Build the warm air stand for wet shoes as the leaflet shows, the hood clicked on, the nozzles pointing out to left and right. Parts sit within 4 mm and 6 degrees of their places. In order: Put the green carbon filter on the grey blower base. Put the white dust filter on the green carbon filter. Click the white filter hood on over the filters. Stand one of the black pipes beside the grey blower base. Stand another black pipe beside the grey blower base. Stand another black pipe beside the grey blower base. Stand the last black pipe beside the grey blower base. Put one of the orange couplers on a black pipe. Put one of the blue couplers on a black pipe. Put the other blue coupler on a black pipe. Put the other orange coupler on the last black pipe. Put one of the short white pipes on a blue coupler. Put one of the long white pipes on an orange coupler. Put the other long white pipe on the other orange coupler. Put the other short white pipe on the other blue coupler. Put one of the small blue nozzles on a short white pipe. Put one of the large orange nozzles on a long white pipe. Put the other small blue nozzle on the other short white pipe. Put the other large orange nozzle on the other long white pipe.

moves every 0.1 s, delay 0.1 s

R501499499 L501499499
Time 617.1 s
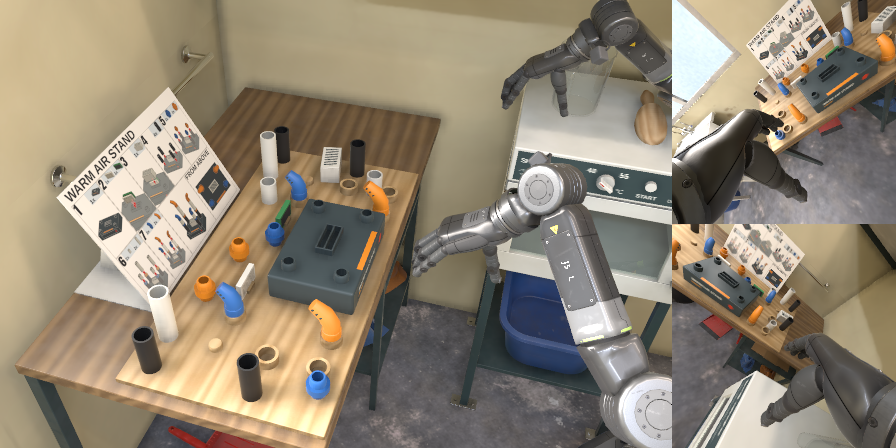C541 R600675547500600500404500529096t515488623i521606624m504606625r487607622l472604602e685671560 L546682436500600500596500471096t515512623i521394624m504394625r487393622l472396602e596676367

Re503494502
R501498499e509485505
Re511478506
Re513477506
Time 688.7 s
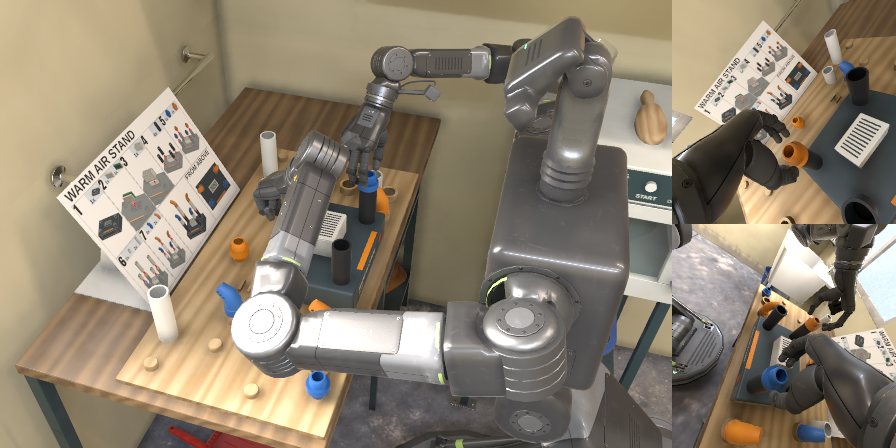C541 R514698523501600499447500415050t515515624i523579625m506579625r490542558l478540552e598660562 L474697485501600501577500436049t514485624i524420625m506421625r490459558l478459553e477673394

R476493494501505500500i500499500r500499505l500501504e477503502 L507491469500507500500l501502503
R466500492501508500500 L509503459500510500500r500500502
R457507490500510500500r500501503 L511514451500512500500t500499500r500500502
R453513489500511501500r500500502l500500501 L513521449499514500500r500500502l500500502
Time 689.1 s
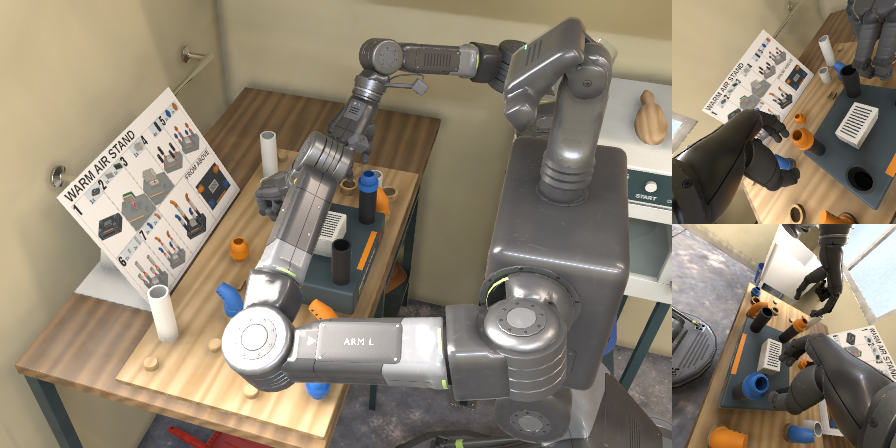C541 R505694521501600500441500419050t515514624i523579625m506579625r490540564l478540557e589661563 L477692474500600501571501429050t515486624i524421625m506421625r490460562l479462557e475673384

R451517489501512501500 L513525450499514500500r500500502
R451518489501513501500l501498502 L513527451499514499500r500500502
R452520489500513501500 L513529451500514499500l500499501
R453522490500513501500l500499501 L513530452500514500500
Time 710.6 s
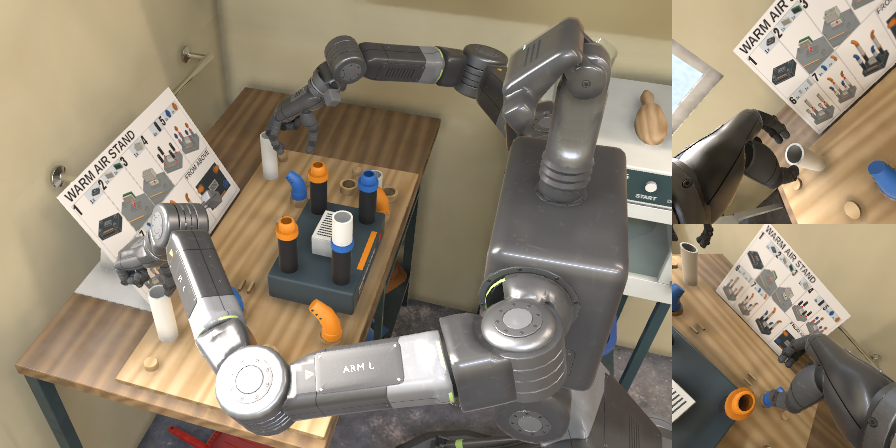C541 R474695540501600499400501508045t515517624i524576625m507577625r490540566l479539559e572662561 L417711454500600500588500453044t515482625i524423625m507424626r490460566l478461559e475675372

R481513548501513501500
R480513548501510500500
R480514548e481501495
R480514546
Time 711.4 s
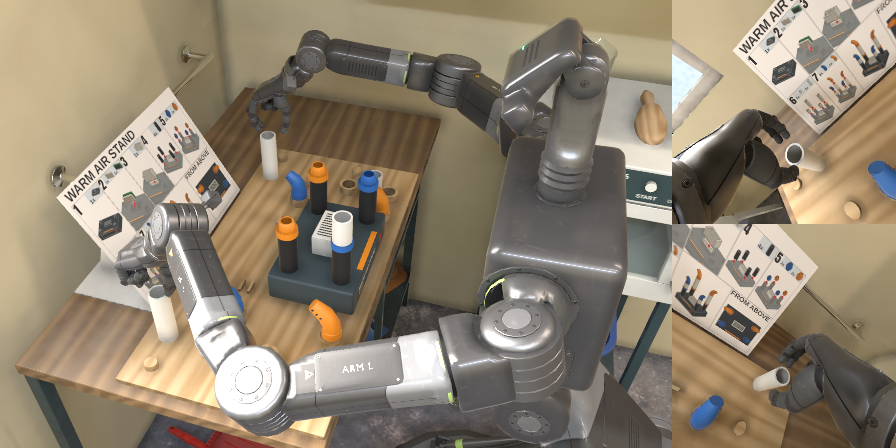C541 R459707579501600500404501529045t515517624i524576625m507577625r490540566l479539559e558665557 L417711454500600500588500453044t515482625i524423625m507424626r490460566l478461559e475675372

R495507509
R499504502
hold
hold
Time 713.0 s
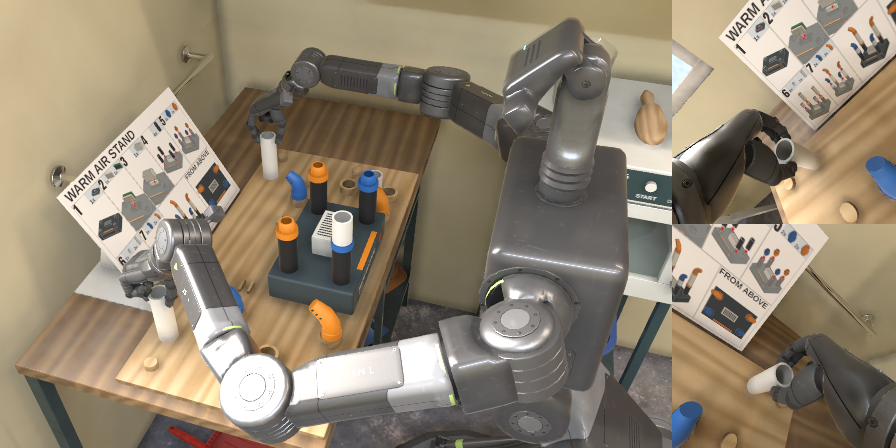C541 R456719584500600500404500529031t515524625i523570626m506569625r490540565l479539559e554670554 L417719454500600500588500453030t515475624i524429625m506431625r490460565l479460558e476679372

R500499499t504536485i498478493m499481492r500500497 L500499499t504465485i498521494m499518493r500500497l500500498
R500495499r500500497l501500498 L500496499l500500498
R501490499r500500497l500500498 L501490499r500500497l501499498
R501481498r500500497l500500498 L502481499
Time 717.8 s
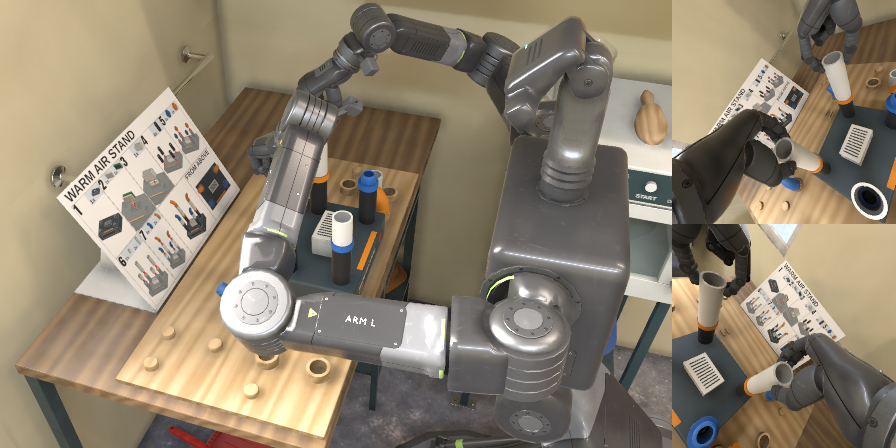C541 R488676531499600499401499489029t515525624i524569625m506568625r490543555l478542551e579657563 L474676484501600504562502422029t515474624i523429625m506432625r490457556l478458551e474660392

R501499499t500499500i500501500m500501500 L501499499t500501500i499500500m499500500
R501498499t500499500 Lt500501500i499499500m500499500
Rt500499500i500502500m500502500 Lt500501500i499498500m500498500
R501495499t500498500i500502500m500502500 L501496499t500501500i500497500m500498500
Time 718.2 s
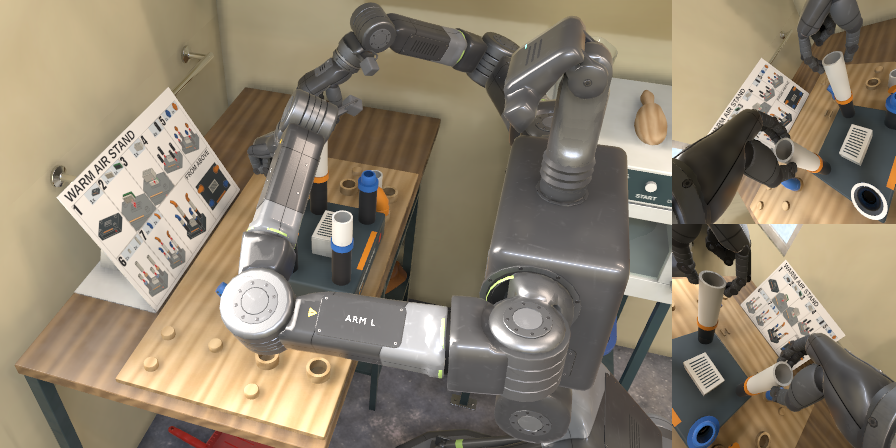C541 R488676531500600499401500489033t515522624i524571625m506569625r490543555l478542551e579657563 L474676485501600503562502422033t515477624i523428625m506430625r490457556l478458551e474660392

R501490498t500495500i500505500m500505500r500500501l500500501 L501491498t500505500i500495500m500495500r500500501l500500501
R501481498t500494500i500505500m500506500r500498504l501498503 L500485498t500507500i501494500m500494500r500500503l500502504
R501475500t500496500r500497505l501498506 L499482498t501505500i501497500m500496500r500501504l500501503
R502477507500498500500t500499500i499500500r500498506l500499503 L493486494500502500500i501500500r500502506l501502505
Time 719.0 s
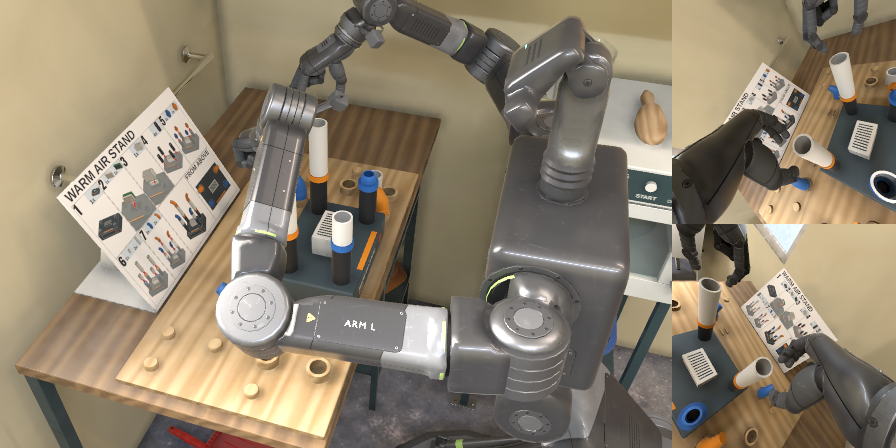C541 R490668539500600499402500480044t515517624i523576625m506576625r490540563l479538558e579655563 L468672480501600503554502416044t515483624i524423625m506424625r490458563l478460557e474658389

R518531535500483500500r500500502 L474520482500518501500t500499500i500501500m500501500r500501503l501501502
R521536533500482500500r500500502l500501501 L475523483500518501500t500496500i500502500m500502500r500501501
R523538529500481500500 L477525484500518501500t500499500i500501500m500501500r500501501
R526540525501481500500 L479528485500519500500
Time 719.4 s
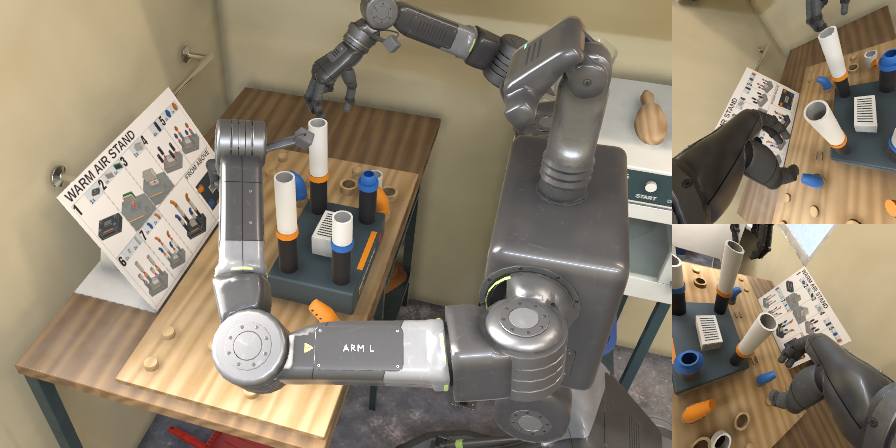C541 R497681553500600499409500458044t515517624i523576625m506576625r490540566l479539559e589658563 L457681474501600502531502405041t515481624i523425625m506425625r490460566l479461559e473665380

R527541521501482501500 L481530486499519501500
R528542518501482500500 L484532488499519501500
R528543515500482500500 L487533490500518501500
R529544512500481500500 L489535492500518500500
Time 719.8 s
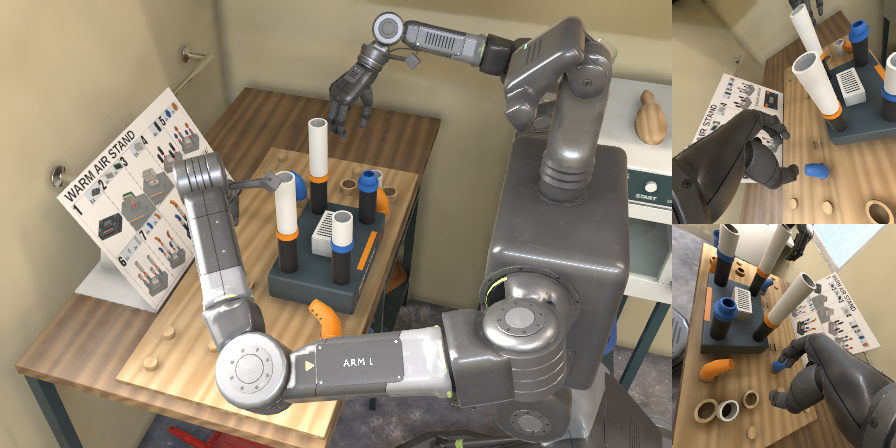C541 R508699562500600500423500436044t515517624i523576625m506576625r490540566l479539559e598659562 L450694468501600501505501400041t515481624i523425625m506425625r490460566l479461560e474672377

R528544509500482500500 L492536494500518501500
R525543507501483500500 L496537496500519501500
R520539504501486500500 L499536497500518501500
R514533502500490500500 L500532498500513500500e503509507
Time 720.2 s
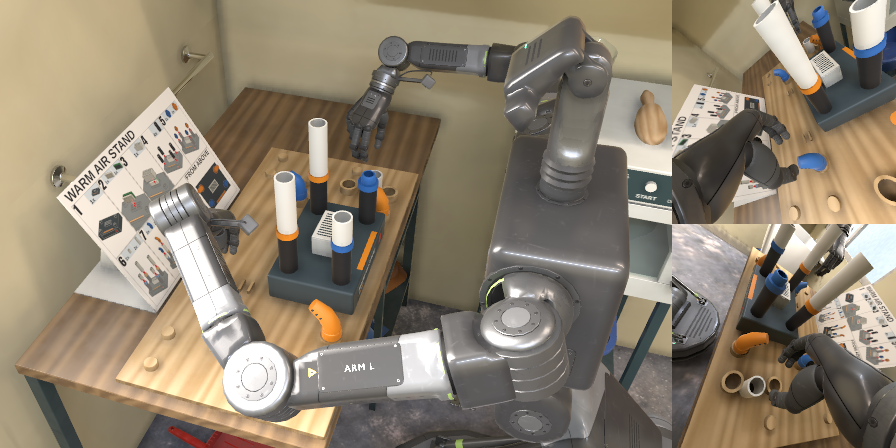C541 R518717567500600500441500419044t515517624i523576625m506576625r490540566l479539559e601660562 L446709467500600501479501402041t515481624i523425625m506425625r490460566l479461560e476679378

R507525500500495500500 L500525499500506500500
R503515500 L500515499500502501500
R502508499 L501508498
L501503498
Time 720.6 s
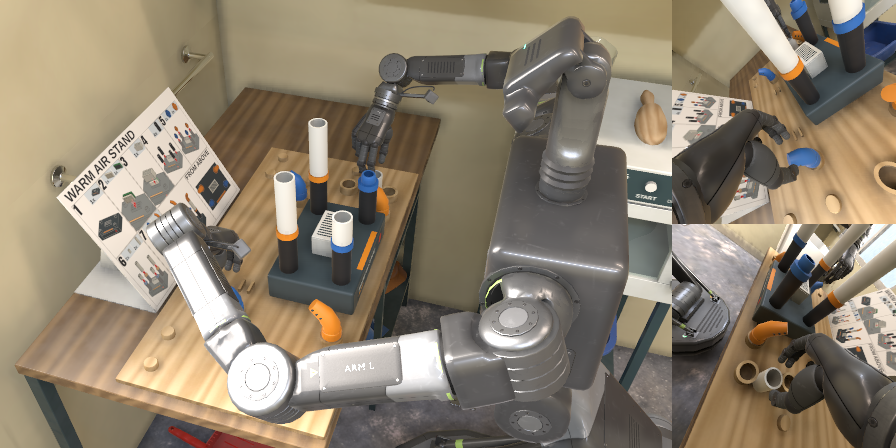C541 R521727567500600500446500416044t515517624i523576625m506576625r490540566l479539559e600663562 L446718467500600500470500404041t515481624i523425625m506425625r490460566l479461560e477682380

hold
hold
hold
R500503499 L500498499
R500508498
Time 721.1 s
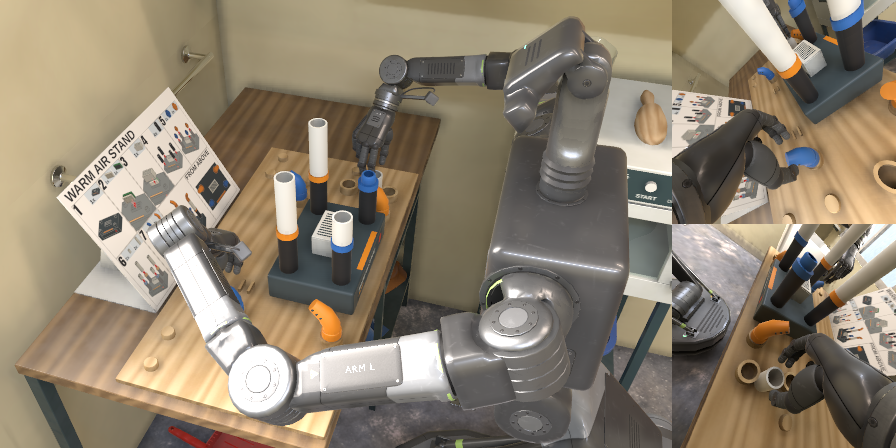C541 R521727567500600500446500416044t515517624i523576625m506576625r490540566l479539559e600663562 L446719467500600500471500404041t515481624i523425625m506425625r490460566l479461560e477683380

R500514498
R500517499t500503500i500497500m500497500
R500515499t500508500i500492500m500492500
R500509499t500512500i500488500m500488500
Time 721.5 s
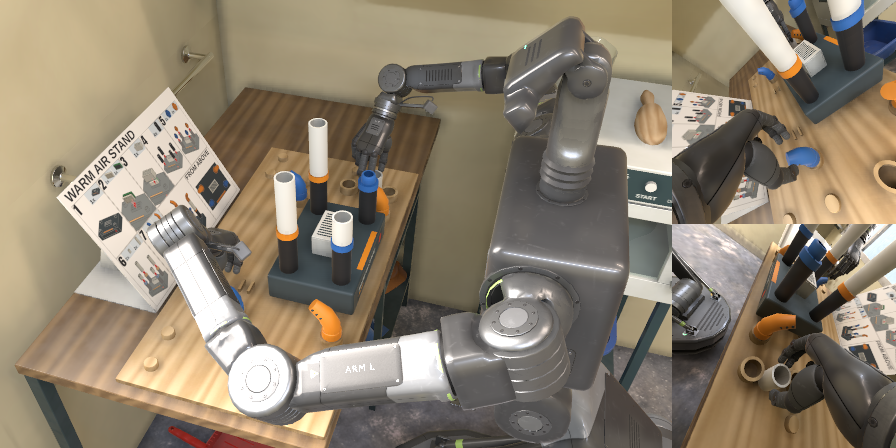C541 R521734567500600500446500416041t515519624i523574625m506575625r490540566l479539559e599664562 L446719467500600500471500404041t515481624i523425625m506425625r490460566l479461560e477683380

R501503499t500511500i500490500m500489500
Rt501508498i499497499m500498499r500500499
Rt502523493i498491497m499493496r500500497l500500498
Rt504536485i498485494m499486492
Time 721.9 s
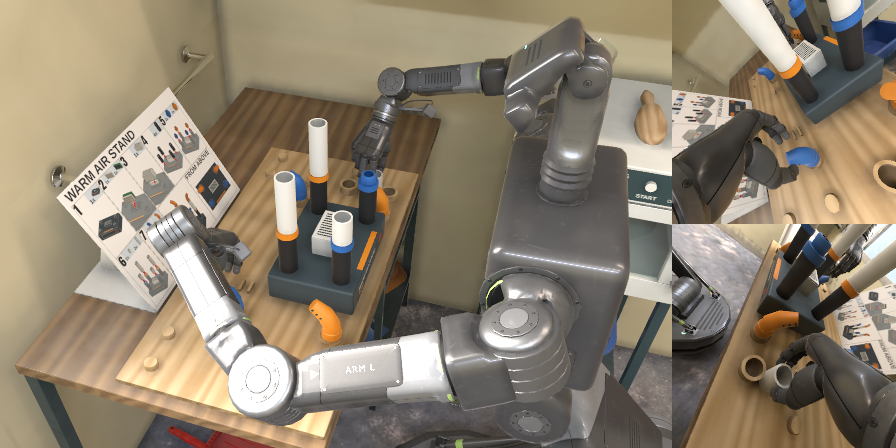C541 R521735567499600500446500416031t515523625i524569626m506569626r490540566l479539559e599665562 L446719466500600501471500404041t515481624i523425625m506425625r490460566l479461560e477683380

Rt504535486i498483494m499484493r500500497l501500497
R501499498t504536485i498479493m500482493r500500497
R501495498t504535486r500500497l501501498
R501490498r500500497l500500498
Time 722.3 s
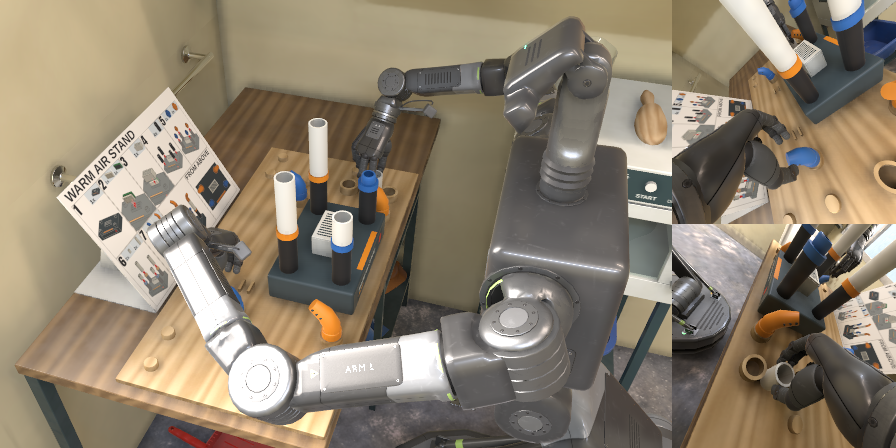C541 R521735567500600500446500416029t515526624i525569625m506569625r491540562l479539556e599665562 L446719467500600500471500404041t515481624i523425625m506425625r490460566l479461560e477683380

R500480499r500500497l500500498
R500470498
R500459496t504536485r499501498l500501498
R500451492
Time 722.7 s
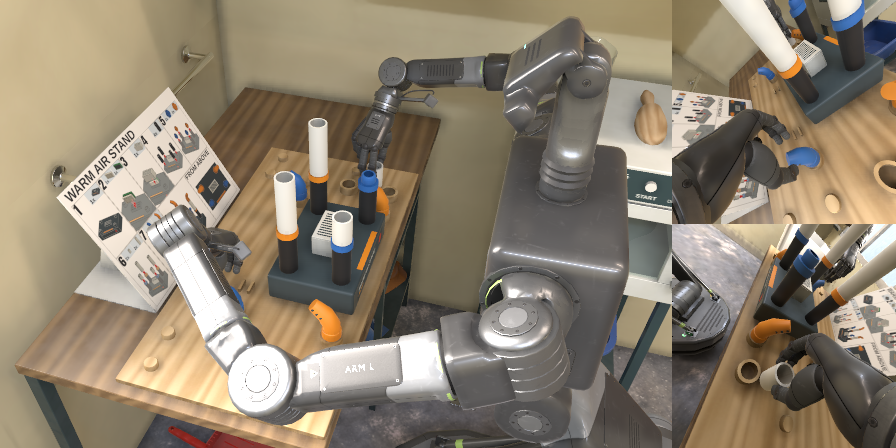C541 R521727567500600500446500416029t515525624i525569625m506569625r491540559l479540554e600663562 L446719467500600500471500404041t515481624i523425625m506425625r490460566l479461560e477683380

R499447487
R498447482t505536486r500501499l500501499
R497449475500500499500
R496453469
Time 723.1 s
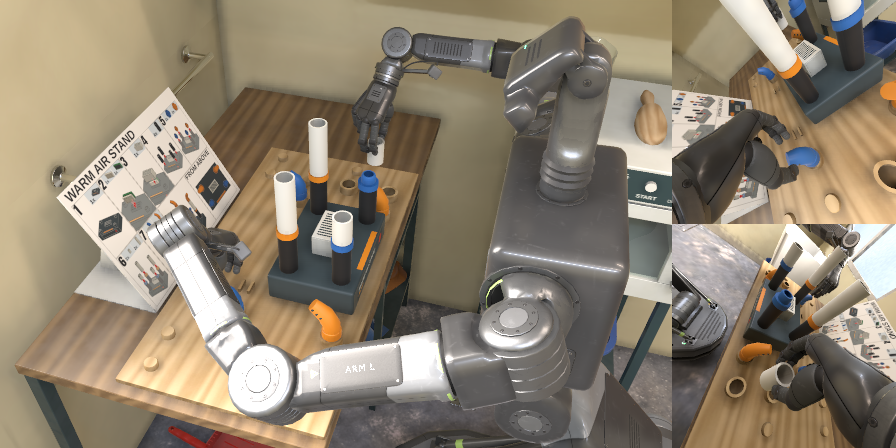C541 R520706561500600500446500416029t514525624i525568625m506569625r490541557l478541552e603659562 L446719466500600500471500404041t515481624i523425625m506425625r490460566l479461560e477683380

R495458462t506536485r500501499l500501499
R494463457
R493469453
R493475451r500501499
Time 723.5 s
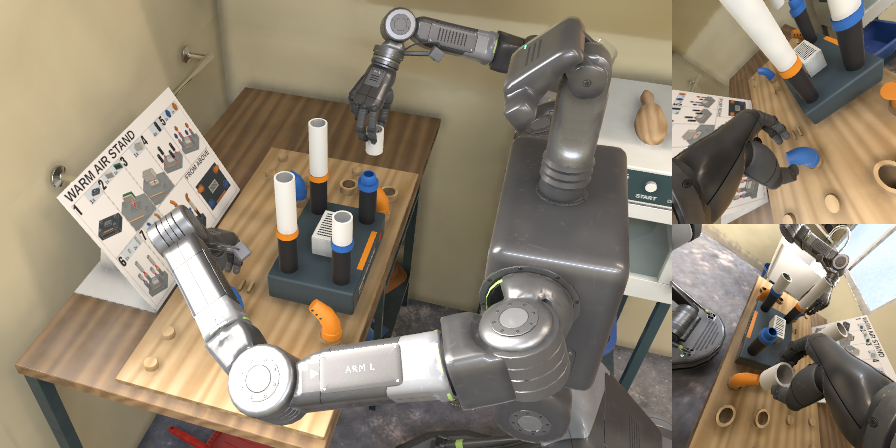C541 R518690546500600501446501416029t515525624i525569625m506569625r490542556l478542551e602658562 L446719466500600500471500404041t515481624i523425625m506425625r490460566l479461560e477683380

R493483451
R494489454
R495497463e491500502
R497502474
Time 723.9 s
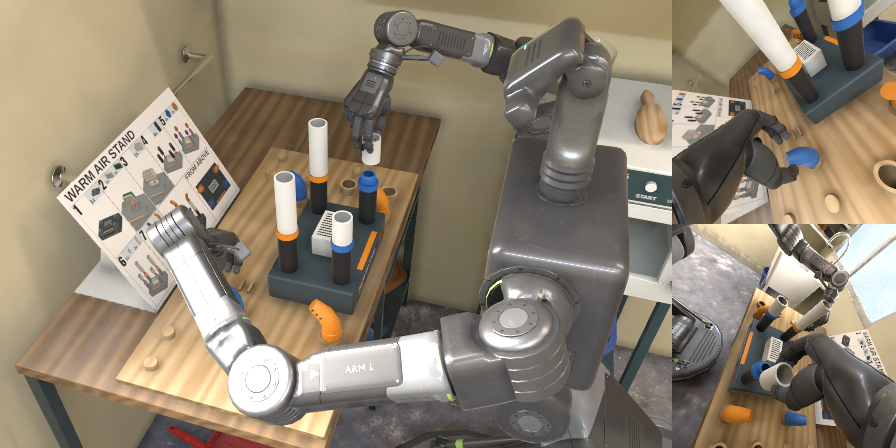C541 R515684527500600501446501416029t515525624i525569625m506569625r490543555l478542551e597659562 L446719466500600500471500404041t515481624i523425625m506425625r490460566l479461560e477683380

R499505486
R500504494 L501498499500500500500
R501502499
hold
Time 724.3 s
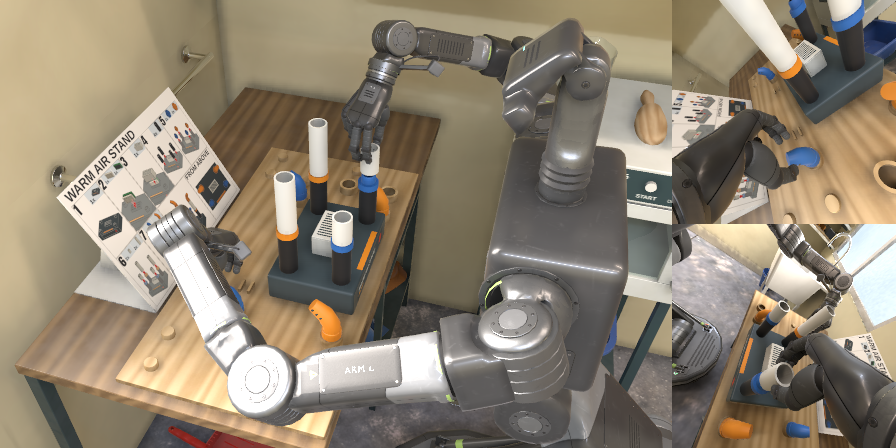C541 R514686522500600500446500416029t515525624i525569625m506569625r490543555l478542551e596659563 L446719467500600500471500404041t515481624i523425625m506425625r490460566l479461560e477683380

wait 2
R500500499
R500503499500499501500
R500505499
R501505498501500501500
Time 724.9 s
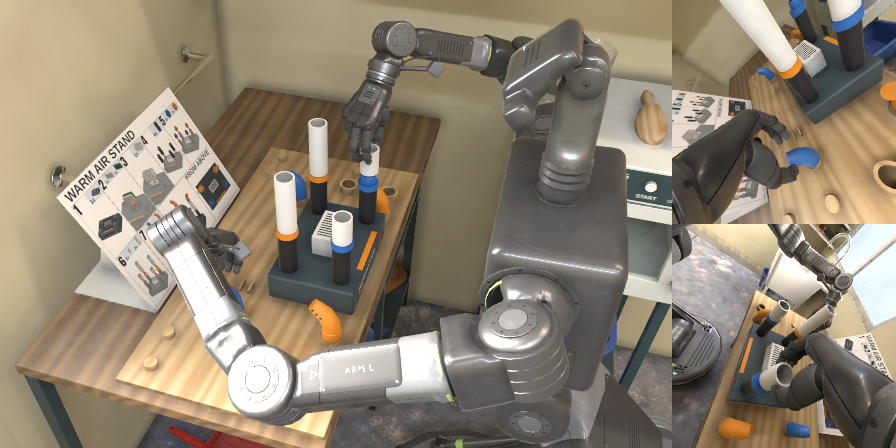C541 R514687523500600500447500415029t515525624i525569625m506569625r490543555l478542551e596659563 L446719467500600500471500404041t515481624i523425625m506425625r490460566l479461560e477683380

R501505498
R501504499
R501504499
R501504499
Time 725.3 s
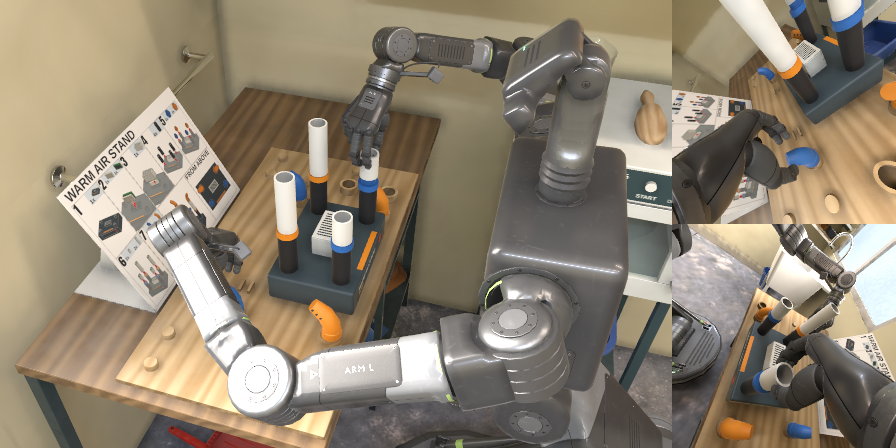C541 R514689523499600501447500415029t515525624i525569625m506569625r490543555l478542551e597659563 L446719467500600500471500404041t515481624i523425625m506425625r490460566l479461560e477683380

R501505499
R500505499i496479493
R500505498
R501505498
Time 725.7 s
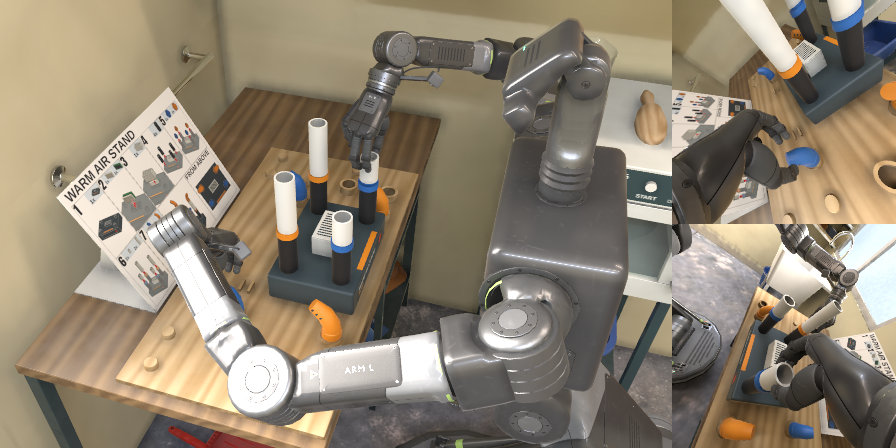C541 R514692523499600501447500415029t515525624i525569625m506569625r490543555l478542551e598659562 L446719467500600500471500404041t515481624i523425625m506425625r490460566l479461560e477683380

R501504498
hold
hold
hold
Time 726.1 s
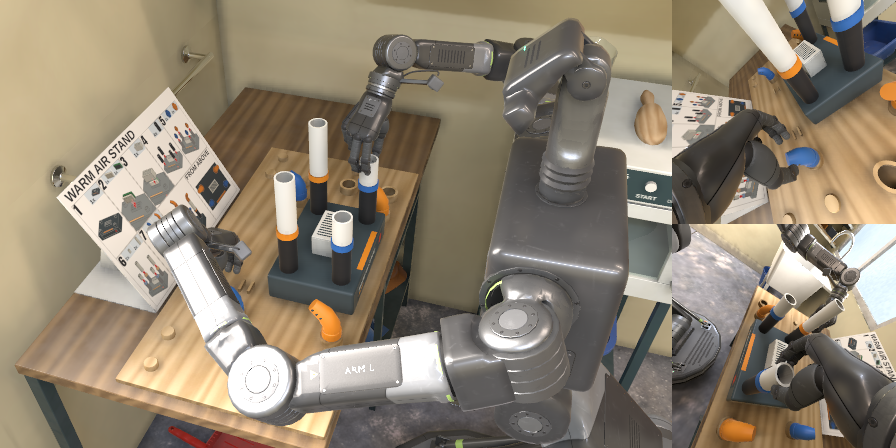C541 R514693522499600501447500415029t516525624i525569625m506569625r490543555l478542551e598659562 L446719466500600500471500404041t515481624i523425625m506425625r490460566l479461560e477683380

R501500499t502521494i498488497m500490497
R501499499t500502500i500499500m500499500
Rt500499500i500501500m500501500
R501499499t500499500i500502500m500501500
R501496499t500499500i500502500m500502500
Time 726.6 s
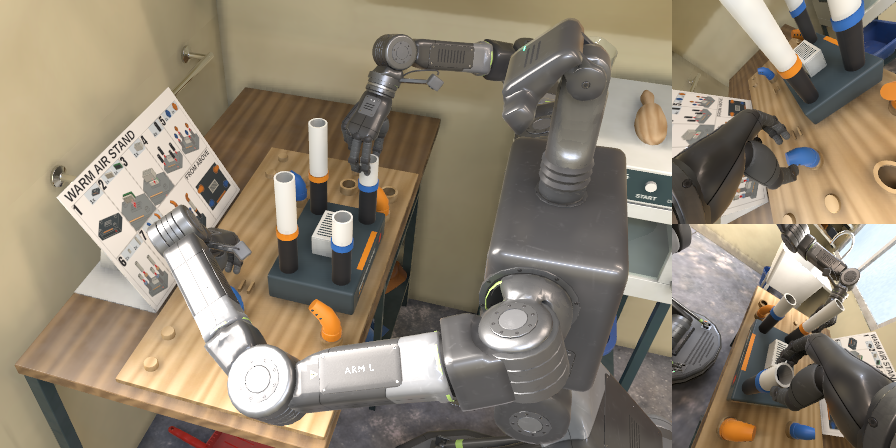C541 R514693523499600501447500415033t515523624i525570625m506570625r490543555l478542551e598659562 L446719467500600500471500404041t515481624i523425625m506425625r490460566l479461560e477683380

R501491499t500498500i500502500m500502500
R500483499t500492500i500506500m500508500r500498502l500499501
R501478500t500494500i499506500m500506500r500498506l501498505
R503477508500498500500t500497500i499503500m500503500r500499505l501497505
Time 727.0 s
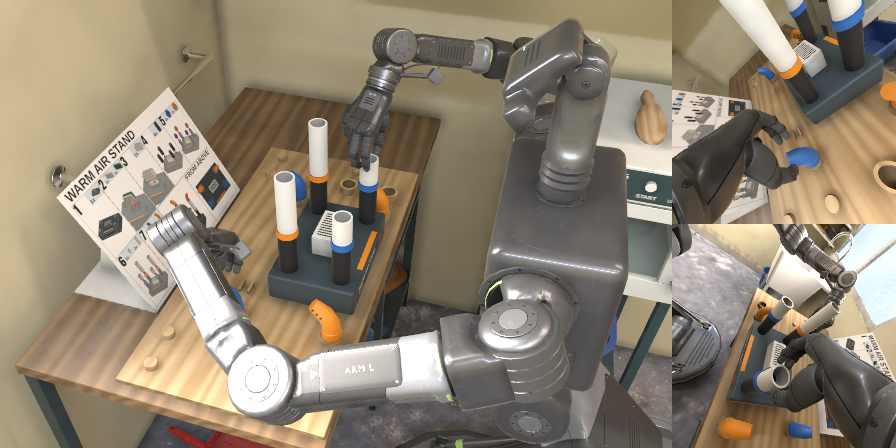C541 R514688523499600501447500415043t515518625i525575625m506576625r490541557l478542552e597659563 L446719467500600500471500404041t515481624i523425625m506425625r490460566l479461560e477683380

R506480518500496500500i499500500m500499500r500499503l501498505
R509489527500495500500t500501500r500500502l500500503
R511501533500494500500t500502500i500498500m500498500r500500505l500500503
R510518532500493499500t500505500
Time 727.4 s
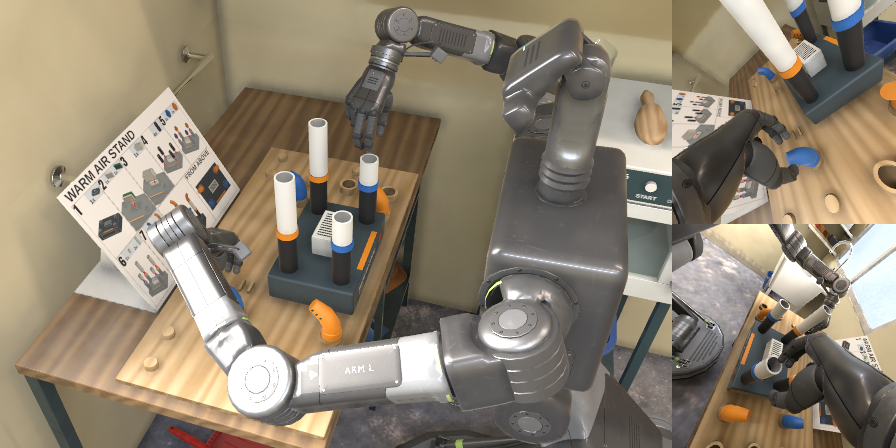C541 R517683531499600501451500413045t515517624i524576625m506576625r490540562l479539558e598658563 L446719467500600500471500404041t515481624i523425625m506425625r490460566l479461560e477683380

R508532527500492499500t500501500i500499500m501500500
R506543520500492499500m501500500
R504546513500492500500m500501500
R503546507501492500500m499500500
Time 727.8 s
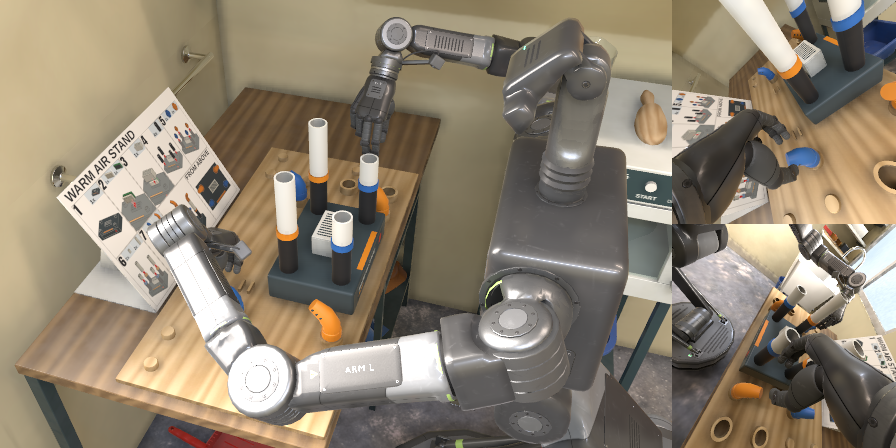C541 R519697542500600499461499408042t515519624i524575625m507575625r490540566l479539559e601659562 L446719467500600500471500404041t515481624i523425625m506425625r490460566l479461560e477683380

R502541503501493500500
R502533501501495500500
R501523500
R501513499500499500500
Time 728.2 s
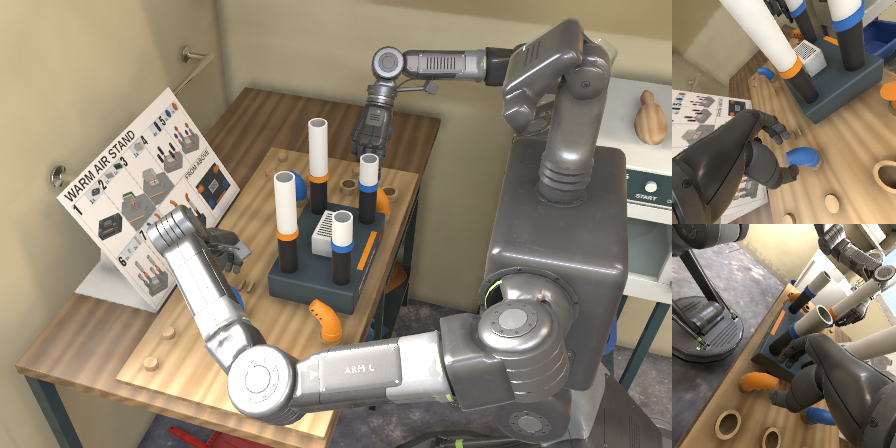C541 R520713544500600500469500405042t515518624i524575625m506576625r490540566l479539559e600661562 L446719467500600500471500404041t515481624i523425625m506425625r490460566l479461560e477683380

R501506498
R500502498
R500500499
hold
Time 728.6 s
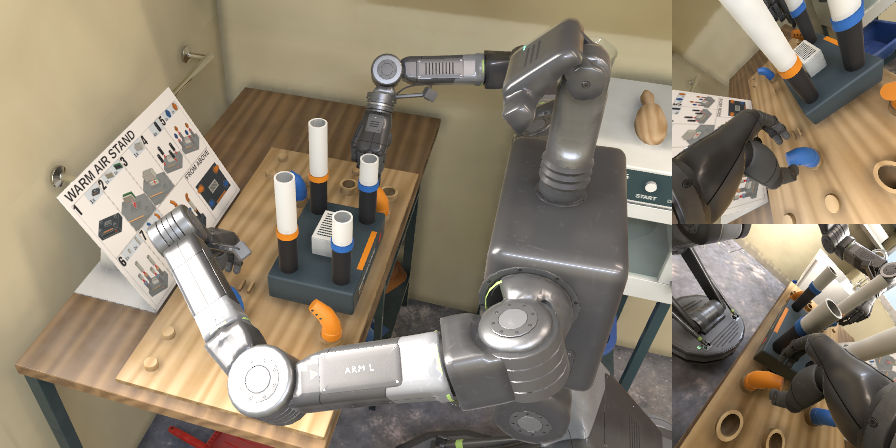C541 R520716544500600500470500405042t515518624i524575625m506576625r490540566l479539559e600662562 L446719467500600500471500404041t515481624i523425625m506425625r490460566l479461560e477683380

R501498499
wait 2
R501501499 L500502499
R501506499 L500505499
R501513499 L500512499500501500500
